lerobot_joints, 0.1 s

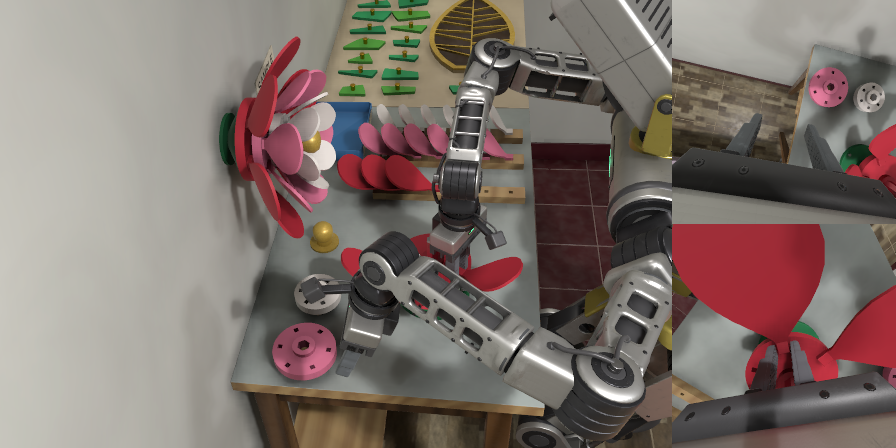R joints 103 -7 -97 87 103 -83 -65, 345 121 104, 1 0 -100, 38 92 0, 20. L joints 138 74 -123 101 -86 84 32, 459 412 212, 34 4 -94, 13 -99 0, 60. Torso joints 308. Base. Camera 209 1012 1086, 27 -67 -69, -95 -28 -10
{"right_j1.pos": 103.0, "right_j2.pos": -7.2, "right_j3.pos": -96.8, "right_j4.pos": 86.9, "right_j5.pos": 103.1, "right_j6.pos": -82.7, "right_j7.pos": -65.0, "right_grip.pos": 18, "left_j1.pos": 138.1, "left_j2.pos": 73.7, "left_j3.pos": -123.1, "left_j4.pos": 100.7, "left_j5.pos": -85.8, "left_j6.pos": 84.0, "left_j7.pos": 31.5, "left_grip.pos": 55, "t1.pos": 308.5, "forward.pos": 0.0, "left.pos": 0.0, "turn_left.pos": 0.0}

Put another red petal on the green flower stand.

{"right_j1.pos": 103.4, "right_j2.pos": -7.1, "right_j3.pos": -96.2, "right_j4.pos": 86.8, "right_j5.pos": 103.4, "right_j6.pos": -83.2, "right_j7.pos": -65.1, "right_grip.pos": 25, "left_j1.pos": 138.1, "left_j2.pos": 73.7, "left_j3.pos": -123.1, "left_j4.pos": 100.7, "left_j5.pos": -85.8, "left_j6.pos": 84.0, "left_j7.pos": 31.5, "left_grip.pos": 55, "t1.pos": 308.5, "forward.pos": 0.0, "left.pos": 0.0, "turn_left.pos": 0.0}
